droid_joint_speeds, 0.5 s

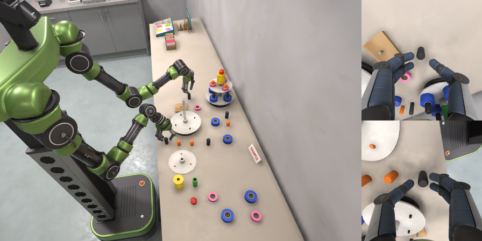R joints -47 6 108 -34 -92 -128, 429 55 51, 0 -1 -100, -97 24 0, 31, tips 0 -25 146, 12 23 147, -12 24 146. L joints 18 24 89 -18 -77 -153, 624 429 82, 0 0 -100, 70 72 0, 30, tips 0 24 146, 12 -23 146, -12 -23 147. Torso joints 646. Base. Camera 486 -746 1044, 3 68 -73, 99 -13 -7

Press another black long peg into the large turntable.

[0.00, -0.03, -0.07, 0.00, 0.09, 0.06, 0.96, 0.000, 0.032, -0.009, 0.000, -0.027, -0.006, 0.000, -0.026, -0.006, 0.00, 0.00, 0.00, 0.00, 0.00, 0.00, 0.76, 0.000, 0.000, 0.000, 0.000, 0.000, 0.000, 0.000, 0.000, 0.000, 0.000, 0.000, 0.000, 0.000]
